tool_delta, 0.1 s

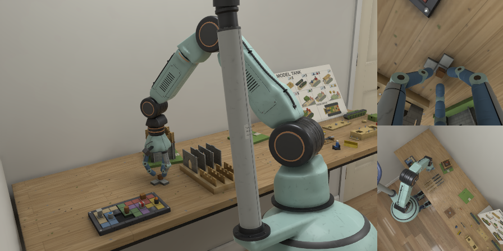R -135 565 1191, 0 100 1, -64 0 77, 31, tips 0 -23 146, 20 12 147, -20 12 147. Base. Camera 607, -2 31 95, 100 5 0

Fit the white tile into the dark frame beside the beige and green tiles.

R500500514500500500499t500500500i500500500m500500500 B500500500
